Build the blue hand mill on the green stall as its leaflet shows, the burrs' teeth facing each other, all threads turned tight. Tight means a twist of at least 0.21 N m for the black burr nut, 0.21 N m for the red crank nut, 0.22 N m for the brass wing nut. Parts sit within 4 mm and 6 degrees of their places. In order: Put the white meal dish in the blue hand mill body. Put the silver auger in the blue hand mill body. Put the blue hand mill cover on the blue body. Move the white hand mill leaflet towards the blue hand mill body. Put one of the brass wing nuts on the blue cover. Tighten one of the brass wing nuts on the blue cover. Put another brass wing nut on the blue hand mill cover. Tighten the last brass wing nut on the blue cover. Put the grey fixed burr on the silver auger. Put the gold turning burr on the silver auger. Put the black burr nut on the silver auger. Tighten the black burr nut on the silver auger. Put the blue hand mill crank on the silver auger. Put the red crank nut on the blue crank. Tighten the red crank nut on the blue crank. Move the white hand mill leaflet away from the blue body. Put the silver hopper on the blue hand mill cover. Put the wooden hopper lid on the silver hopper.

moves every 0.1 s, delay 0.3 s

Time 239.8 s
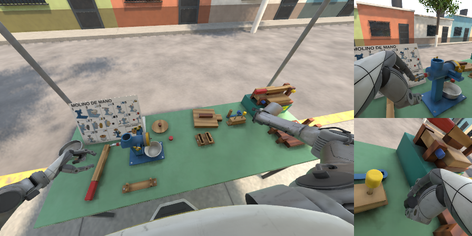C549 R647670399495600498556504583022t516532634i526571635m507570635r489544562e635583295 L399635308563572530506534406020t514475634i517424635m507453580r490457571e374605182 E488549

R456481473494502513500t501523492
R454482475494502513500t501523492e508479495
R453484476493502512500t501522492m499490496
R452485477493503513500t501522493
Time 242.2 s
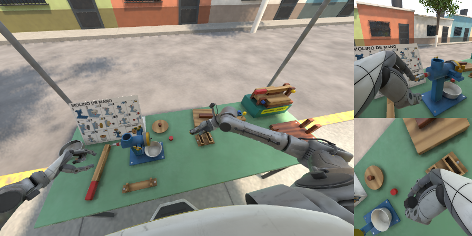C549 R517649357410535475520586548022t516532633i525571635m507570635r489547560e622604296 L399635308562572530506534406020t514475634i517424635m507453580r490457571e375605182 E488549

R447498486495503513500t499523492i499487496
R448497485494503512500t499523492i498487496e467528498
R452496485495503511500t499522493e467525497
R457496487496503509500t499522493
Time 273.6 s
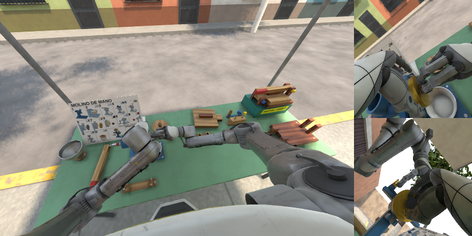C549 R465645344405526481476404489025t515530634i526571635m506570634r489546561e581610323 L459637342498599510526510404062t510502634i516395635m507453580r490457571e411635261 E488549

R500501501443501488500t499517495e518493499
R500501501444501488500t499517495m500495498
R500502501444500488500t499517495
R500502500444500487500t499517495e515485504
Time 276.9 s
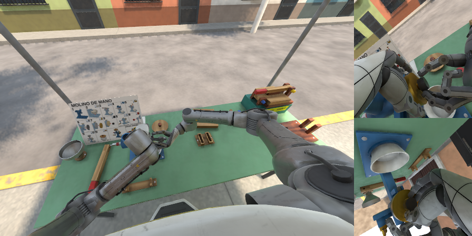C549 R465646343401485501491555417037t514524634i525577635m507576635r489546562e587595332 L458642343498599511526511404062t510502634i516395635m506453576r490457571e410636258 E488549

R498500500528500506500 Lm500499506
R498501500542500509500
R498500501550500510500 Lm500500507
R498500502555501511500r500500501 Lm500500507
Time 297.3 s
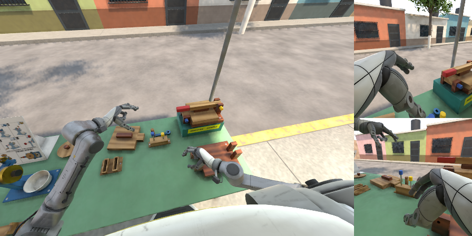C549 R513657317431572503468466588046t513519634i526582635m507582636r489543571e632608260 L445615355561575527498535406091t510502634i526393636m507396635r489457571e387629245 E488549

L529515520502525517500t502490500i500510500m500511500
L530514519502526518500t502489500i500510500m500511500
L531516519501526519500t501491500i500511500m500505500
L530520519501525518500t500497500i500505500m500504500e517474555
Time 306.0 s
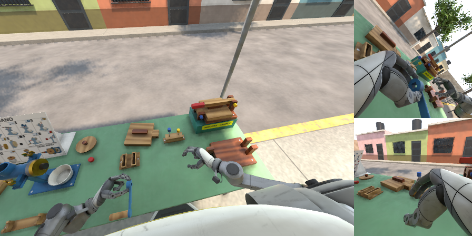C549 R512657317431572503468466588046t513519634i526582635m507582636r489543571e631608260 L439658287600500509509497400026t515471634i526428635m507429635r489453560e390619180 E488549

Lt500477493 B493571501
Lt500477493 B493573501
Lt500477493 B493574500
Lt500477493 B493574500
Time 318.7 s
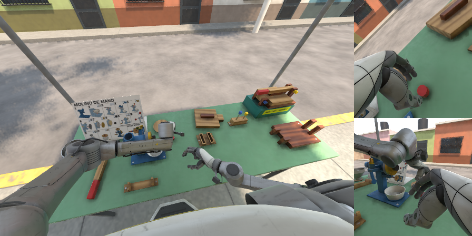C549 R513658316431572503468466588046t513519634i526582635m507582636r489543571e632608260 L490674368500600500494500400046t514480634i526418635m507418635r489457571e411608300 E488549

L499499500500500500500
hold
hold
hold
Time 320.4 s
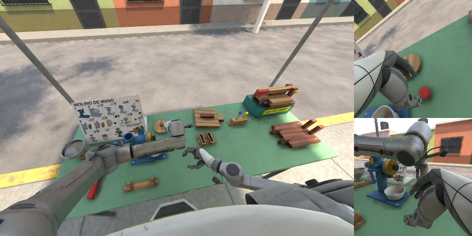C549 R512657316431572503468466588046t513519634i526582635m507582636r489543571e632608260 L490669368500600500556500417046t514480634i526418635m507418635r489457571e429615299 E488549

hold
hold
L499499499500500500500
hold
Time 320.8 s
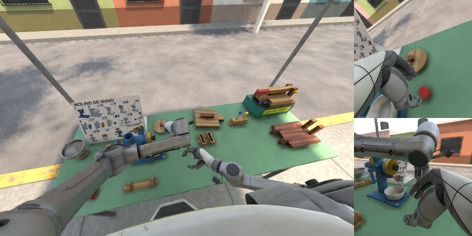C549 R512657316431572503468466588046t513519634i526582635m507582636r489543571e632608260 L490669368500600500566500425046t514480634i526418635m507418635r489457571e433615299 E488549

L500499499e496489509
Le492479518
Le491474521
L499502499e493475519
L499511499e499484512
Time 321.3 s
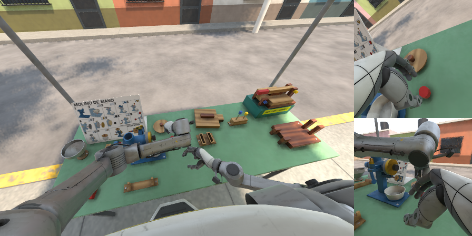C549 R512658316431572503468466588046t513519634i526582635m507582636r489543571e632608260 L490669368500600500566500425046t514480634i526418635m507418635r489457571e431611302 E488549

L499519499e504497503
L499523499e506505497
L499521499500499499500e507507495
L500518498
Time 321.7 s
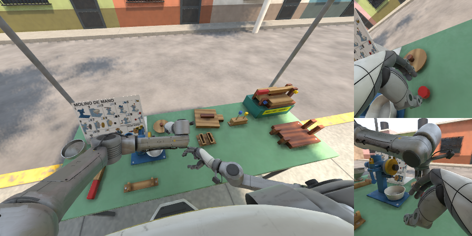C549 R513658316431572503468466588046t513519634i526582635m507582636r489543571e632608259 L490673368499600500566500425046t514480634i526418635m507418635r489457571e430605307 E488549

L499514498
L499507499
hold
hold
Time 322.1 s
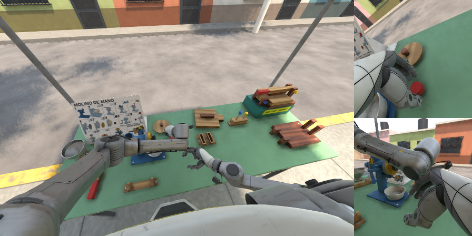C549 R512658316431572503468466588046t513519634i526582635m507582636r489543571e632608259 L490682368500600500567500425046t514480634i526418635m507418635r489457571e433608305 E488549

hold
Lt501496500i500504500m500504500
Lt501493500i500508500m500507500
Lt502490500i500510500m500510500
Lt502490500i500511500m500511500
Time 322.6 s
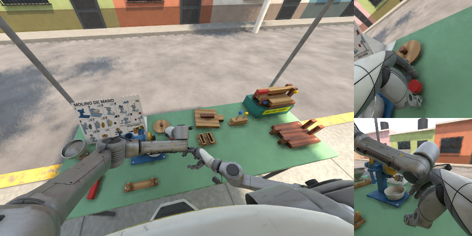C549 R512658316431572503468466588046t513519634i526582635m507582636r489543571e632608259 L490683368500600500567500425044t514479634i526419635m507419635r489457571e433608305 E488549

Lt500495499i499502499m499502499r500500499
Lt501485496i499507498m499506498r500500497
Lt503473490i498512496m499511495
Lt503470488i498516495m500514494r500500497
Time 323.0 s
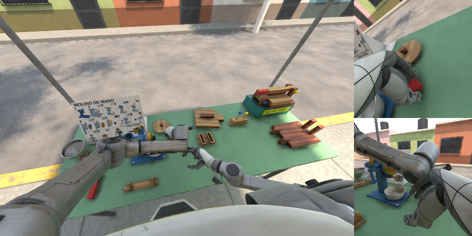C549 R512658316431572503468466588046t513519634i526582635m507582636r489543571e632608259 L490683368500600500567500425026t515471634i526429636m507429635r489457571e433608305 E488549

Lt503471489i497518495m500515495r500500497
Lt502472489m500515494r500500497
L499491499t502473490m499514495r500500497
L499480499t502474490i498516495m499512495r500499497
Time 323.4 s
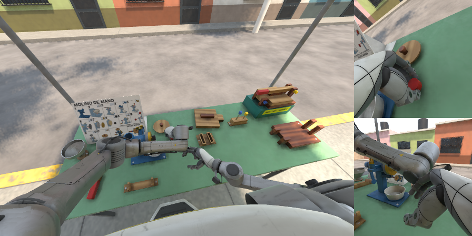C549 R512658316431572503468466588046t513519634i526582635m507582636r489543571e632608259 L490683368500600500567500425022t516467633i526428635m507429634r489457567e433608305 E488549

L499472499t501476492i498514496m499511496r500499497
L497468499t501478493i499513496m500509497r500499497e490487509
L488466502499498497500t501480493i498512496
L474466506497496494500t500481494m500508497r500499498
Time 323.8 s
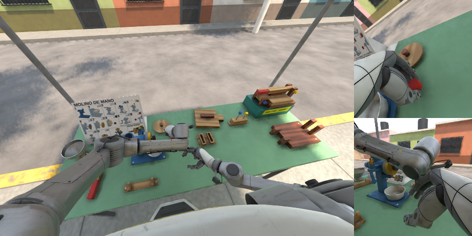C549 R512658316431572503468466588046t513519634i526582635m507582636r489543571e631608259 L490675368500600500566500425022t516468633i525429636m506430635r489456563e431607306 E488549

L461468508495494492500t500482495i498511497
L455469510494492490500t500481494r500498499e458486498
L453469510493491488500t500480494e458485496
L453468510492490486500t500481494e460485494
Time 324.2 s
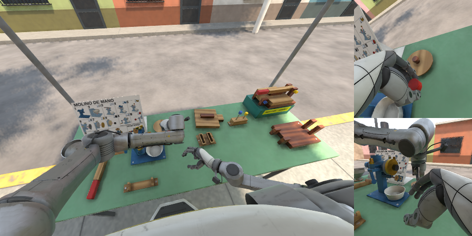C549 R512658316431572503468466588046t513519634i526582635m507582636r489543571e631608259 L481662370508600497570492429022t515468634i525429635m506430635r489455561e418602308 E488549

L453469509491490485500t500481494e462487492
L452471508491489485500t500481494e464487490
L449474505491487484500t500481494e465489487
L447477502490486482500t499481494e466490484
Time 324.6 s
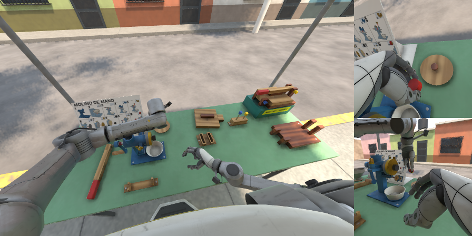C549 R513658316431572503468466588046t513519634i526582635m507582636r489543571e632608259 L463650374528595489575470441022t516468634i526429635m506430635r489453560e401596305 E488549

L445483498489486480500t499481494
L444489495489486479500t499481494
L443497490488485479500t499481494
L443502486488484479500t499481494
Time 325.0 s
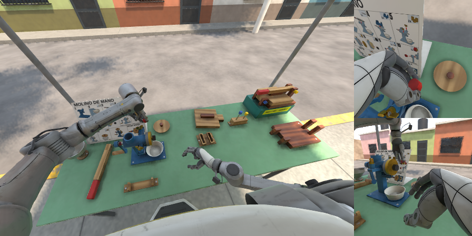C549 R513658316431572503468466588046t513519634i526582635m507582636r489543571e632608259 L439639375558580484572440466022t516468634i526429635m506430635r489453560e386592297 E488549

L446508481488484479500t499481494
L448513478488484478500t499481494
L451517474488484478500t499481494
L454520470488484478500t498481494
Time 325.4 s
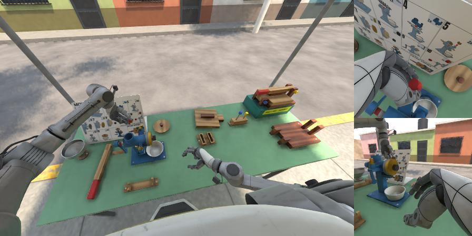C549 R513658316431572503468466588046t513519634i526582635m507582636r489543571e632608259 L417640369583554489554416493022t516468634i526429635m506430635r489453560e375593285 E488549

L460519463488485479500t498481494
L467517457488485479500t498481494
L478509451489486481500t498481494
L491502447491489484500t498481494
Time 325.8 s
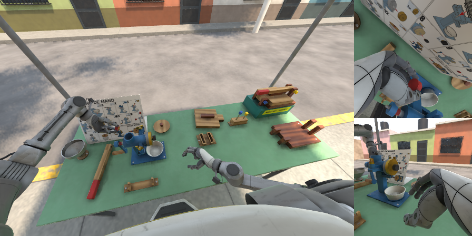C549 R513658316431572503468466588046t513519634i526582635m507582636r489543571e632608259 L402646358596527501527405516022t516468634i526429635m506430635r489453560e368598272 E488549

L502496449493492488500t498481494e485505449
L510493455495494490500t498481494
L516494471497496494500t498481494
L520497490498499497500t498481494
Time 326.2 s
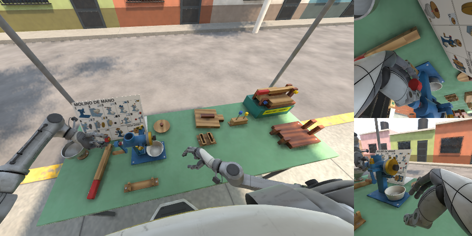C549 R513657316431572503468466588046t513519634i526582635m507582636r489543571e633608260 L397647336598504518498405532022t516468634i526429635m506430635r489453560e362602251 E488549

L516499500t497481494
Lt497481494
L502499499t497481494
Lt497481494
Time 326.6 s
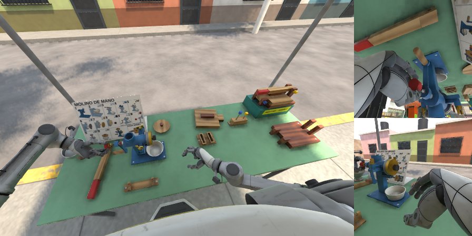C549 R513657316431572503468466588046t513519634i526582635m507582636r489543571e632608260 L402646332598500520493406534022t516468634i526429635m506430635r489453560e361603243 E488549

Lt497482494
Lt497482494
L501499500t497482494
L502499500t497481494i498512496
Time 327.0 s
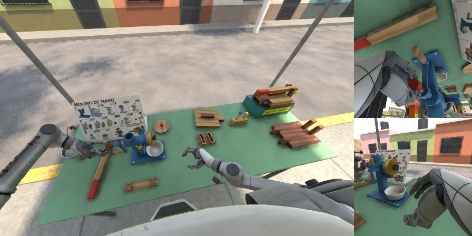C549 R513657316431572503468466588046t513519634i526582635m507582636r489543571e632608260 L403646332598500520493406534022t516468634i526429635m506430635r489453560e361603243 E488549

Lt497481494
Lt497481494
Lt497480493
Lt496480493
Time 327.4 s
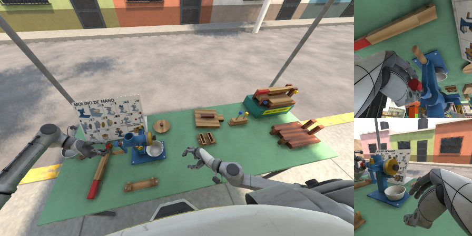C549 R513657316431572503468466588046t513519634i526582635m507582636r489543571e632608260 L403646332598500520493406534022t516468634i525429635m506430635r489453560e361603243 E488549

L502499500t496479493m500509496
L506498500501501499500t496479493i499513496
L509498501501502499500t496479493
L509498501t496479493
L508499501t496479493
Lt496479493m500508497
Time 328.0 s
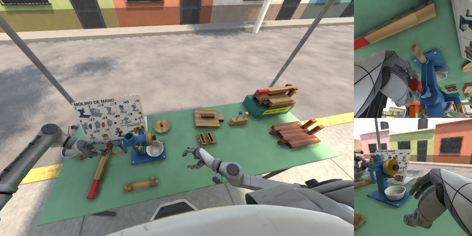C549 R513657316431572503468466588046t513519634i526582635m507582636r489543571e632608260 L406645333598499518493406534022t516468633i527429635m507430634r489453560e362604244 E488549

Lt496479493
Lt496479493
Lt496479493i497512496
L501499499t496480493
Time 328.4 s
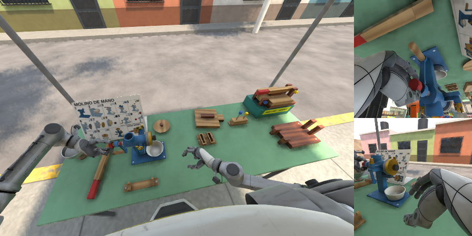C549 R513657316431572503468466588046t513519634i526582635m507582636r489543571e632608260 L407645333598499518493406534022t516468633i527429635m507430634r489453560e362604244 E488549

L504499499t496480493
L505499499504499500500t496479493
L504499499515499502500t496478493i498513496
L502499499526500505500t496477492m500509497
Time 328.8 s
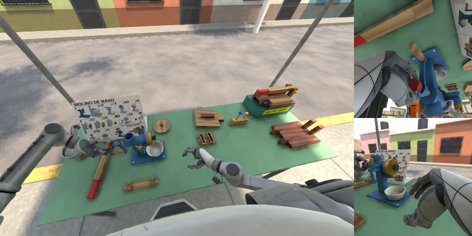C549 R513657316431572503468466588046t513519634i526582635m507582636r489543571e632608260 L408645333598499518493406534022t515468633i526429635m507430634r489453560e362604244 E488549

L502499498535500507500t496477492
L503499498540500508500t496477492
L503499498542499508500t496477492m500508497
L503499498542499507500t495477492
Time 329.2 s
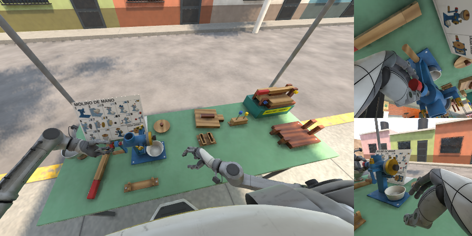C549 R513657316431572503468466588046t513519634i526582635m507582636r489543571e633608260 L408645333598499518499400501022t515469633i526430635m507431634r489453560e363608234 E488549

L503499498542500507500t495478492
L503499499541500508500t495478493
L503500499541499508500t495478493
L503500498542499507500t495478493
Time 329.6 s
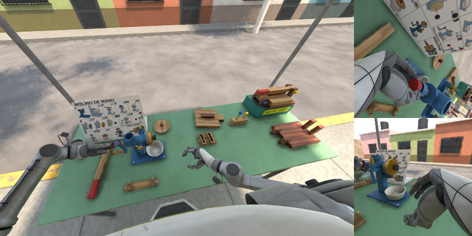C549 R513657316431572503468466588046t513519634i526582635m507582636r489543571e633608260 L408645333598500517510418444022t516468633i526429635m507430634r489453560e371617220 E488549

L503500498542500507500t495478493
L503500499542500508500t495479493
L503500499542500508500t495479493i498512496
L503500499540500507500t495479492
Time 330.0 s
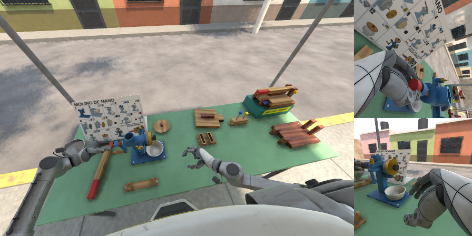C549 R513657317431572503468466588046t513519634i526582635m507582636r489543571e632608260 L408646333598501518518472406022t515468634i526429635m507430634r489453560e386629215 E488549

L503500499535500506500t494479493
L502500499527500504500t495478492i498513496
L502500499515501502500t495476492i498514496m500509497
Lt495476492
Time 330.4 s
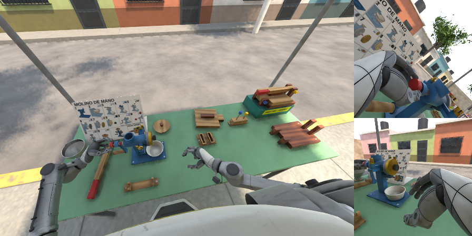C549 R513657316431572503468466588046t513519634i526582635m507582636r489543571e632608260 L408646333598502520519526405022t516468633i526429635m507430634r489453560e401637222 E488549

Lt495476492
L502499499500500500500t495477492
Lt494477492
Lt494478492i498513496
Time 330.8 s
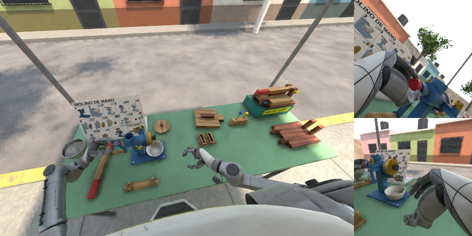C549 R513657316431572503468466588046t513519634i526582635m507582636r489543571e632608260 L408646333598501519518534408022t516468633i526429635m507430635r489453560e403639226 E488549

Lt496485496i499509498m500506498
Lt499497499i500502499m500501499
Lt500501500i500499500m500499500
hold
Li499499500m500499500
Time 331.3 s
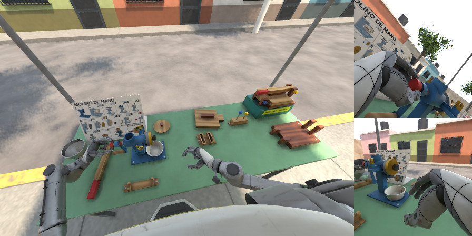C549 R513657316431572503468466588046t513519634i526582635m507582636r489543571e632608260 L408646333598501520518534408023t515469633i527429635m508430635r489453560e403639226 E488549

L502499499t500501500m500499500
Lt499503500i500496500m500496500
Lt499507500i500494500m500494500r500502504
Lm500494500r500503507
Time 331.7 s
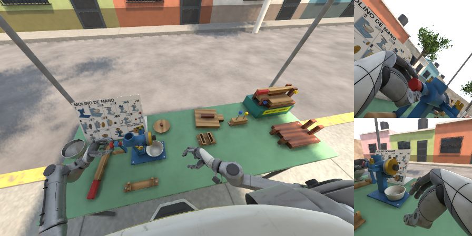C549 R513657316431572503468466588046t513519634i526582635m507582636r489543571e632608260 L408646333598501519518534408026t515470634i526427635m507428635r489453560e403639226 E488549

Lt499504500i500498500m499497500r500503507
L499500499497501499500m499499501r500501506
L499500500486505497500r500500504
L498499501473510494500r500500503
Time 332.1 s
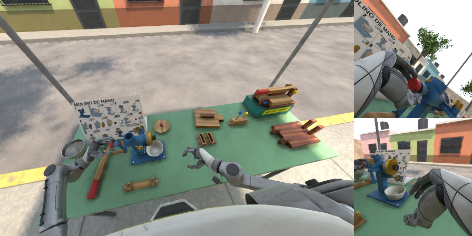C549 R513657316431572503468466588046t513519634i526582635m507582636r489543571e632608260 L408646333598501519518534408038t514476634i526422635m507422635r489456565e403639226 E488549

L497499502463513492500
L497500502460514491500
L497500501465512492500
L498500500467509493500
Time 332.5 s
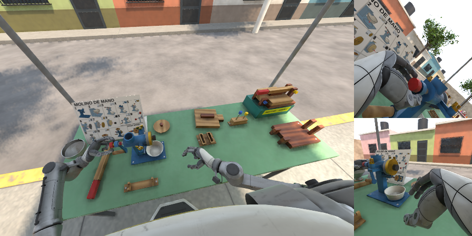C549 R513657317431572503468466588046t513519634i526582635m507582636r489543571e632608260 L408646333600497507507499400039t514477634i526422635m507421636r489457571e392634225 E488549

L500500499458505492500
L501500498448502490500
L501500497443500490500
L500501497442500490500
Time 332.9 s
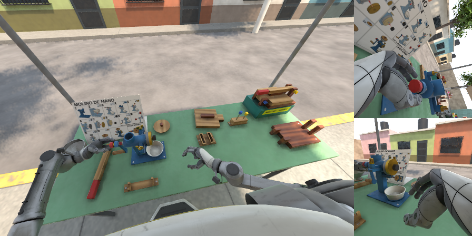C549 R513657316431572503468466588046t513519634i526582635m507582636r489543571e632608260 L407646333599484498489446416039t514477634i526422635m507421636r489457571e379624228 E488549

L500500497442500489500
L500499497442500489500
L501498497442501489500
L501497497444501490500
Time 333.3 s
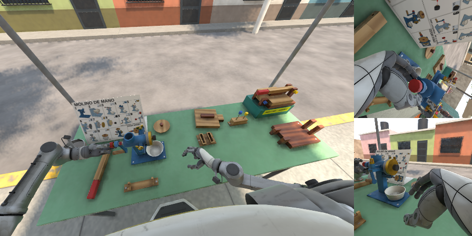C549 R513657316431572503468466588046t513519634i526582635m507582636r489543571e632608260 L407646333595473517476404484039t514477634i526422635m507421636r489457571e366612234 E488549

L501497498452501491500
L501497499464501493500
L501498499481501496500
hold
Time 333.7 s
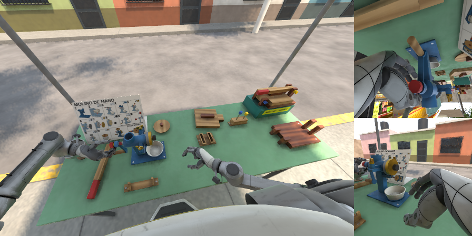C549 R513657316431572503468466588046t513519634i526582635m507582636r489543571e632608260 L407646332591481536462426555039t514477634i526422635m507421636r489457571e362604245 E488549

hold
hold
L501499500500500500500
Lt500499501i499501501m500503500
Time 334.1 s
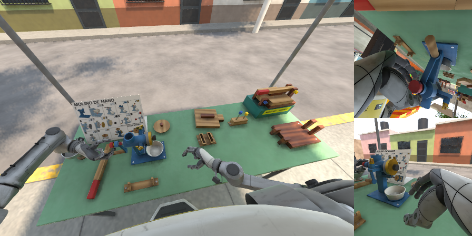C549 R513657316431572503468466588046t513519634i526582635m507582636r489543571e632608260 L407646332591484539460438567039t514477634i526422635m507421636r489457571e362603249 E488549

L501499499t501495501i499504501m500506500
Lt501496500i500505500
Lt501495500i500507500m500506500
Lt501495500
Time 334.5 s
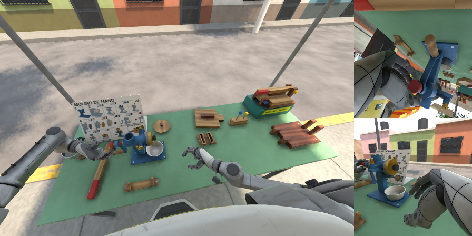C549 R513657316431572503468466588046t513519634i526582635m507582636r489543571e632608260 L407646333591484539460438567036t514476634i525423636m507424636r489457571e362603249 E488549

Lt500499500i500501500m500501500
Lt501487497i499505498m500506497r500500498
Lt502478493i499510496m500511495r500500497
L501499499505500501500t502480494i499509497m500510496r500500497
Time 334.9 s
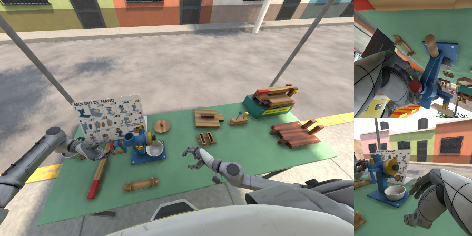C549 R513657316431572503468466588046t513519634i526582635m507582636r489543571e632608260 L407646333591484539460438567027t515472634i525429635m507428636r489457571e362603249 E488549

L500500500521500504500t501481495i499509498m500510497r500500497
L500500500538500507500t501482495i499508498r500500497
L500500501550500510500t501482495r500500497
L500500501556500511500t501484496i499507499m499509497r500500497
L500499502558499511500t501485496i499506499m499508497r500499497
